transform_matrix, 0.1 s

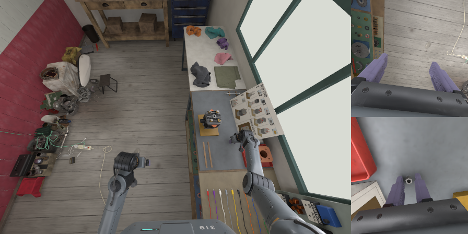R 411 -483 31, -1 0 -100, 0 100 0, 26. L 250 200 288, 0 0 -100, 0 100 0, 94. Base. Head -2 66. Camera 219 -2 1008, 40 -1 -92, -3 -100 0
right matrix: -1.000 -0.002 -0.005 0.411 -0.002 1.000 -0.001 -0.483 0.005 -0.001 -1.000 0.031; gripper: 0.026
left matrix: -1.000 0.000 0.000 0.250 0.000 1.000 0.000 0.200 0.000 0.000 -1.000 0.288; gripper: 0.094
base: 0.000 0.000 0.000
head: -0.027 1.156

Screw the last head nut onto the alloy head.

right matrix: -1.000 -0.001 -0.004 0.410 -0.001 1.000 -0.003 -0.483 0.004 -0.003 -1.000 0.025
left matrix: -1.000 0.000 0.000 0.251 0.000 1.000 0.000 0.200 0.000 0.000 -1.000 0.288
